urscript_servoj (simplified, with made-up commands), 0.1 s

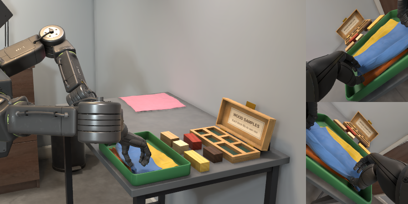R joints 108 60 -120 135 -139 69 -89, 469 -199 844, 10 -1 -99, 99 -5 10, 23, tips 12 21 104, 18 57 105, 3 57 106, -11 55 103, -24 58 93. L joints 113 13 -121 117 54 -69 114, 480 -15 845, 10 -1 -99, -99 5 -10, 23, tips 13 -21 105, 18 -57 105, 3 -55 105, -11 -56 102, -24 -64 92. Torso joints 593. Base. Camera -91 -1309 1412, 46 84 -29, 88 -48 2
right: servoj([1.8900, 1.0390, -2.0940, 2.3490, -2.4182, 1.2036, -1.5457])
right: rq_move(181)
right: set_thumb([0.012, 0.021, 0.104])
right: set_index([0.018, 0.057, 0.105])
right: set_middle([0.003, 0.057, 0.106])
right: set_ring([-0.011, 0.055, 0.103])
right: set_little([-0.024, 0.058, 0.093])
left: servoj([1.9757, 0.2346, -2.1092, 2.0496, 0.9340, -1.1957, 1.9891])
left: rq_move(182)
left: set_thumb([0.013, -0.021, 0.105])
left: set_index([0.018, -0.057, 0.105])
left: set_middle([0.003, -0.055, 0.105])
left: set_ring([-0.011, -0.056, 0.102])
left: set_little([-0.024, -0.064, 0.092])
set_torso([0.593])
set_base([0.000, 0.000, 0.0000])

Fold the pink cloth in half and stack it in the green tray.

right: servoj([1.9005, 1.0320, -2.0863, 2.3177, -2.3524, 1.1824, -1.5810])
right: rq_move(169)
right: set_thumb([0.013, 0.019, 0.104])
right: set_index([0.017, 0.059, 0.105])
right: set_middle([0.003, 0.059, 0.105])
right: set_ring([-0.010, 0.060, 0.102])
right: set_little([-0.023, 0.061, 0.092])
left: servoj([1.9838, 0.2365, -2.1097, 2.0194, 0.9885, -1.1523, 1.9385])
left: rq_move(168)
left: set_thumb([0.013, -0.020, 0.105])
left: set_index([0.017, -0.060, 0.105])
left: set_middle([0.003, -0.059, 0.105])
left: set_ring([-0.010, -0.059, 0.103])
left: set_little([-0.023, -0.061, 0.092])
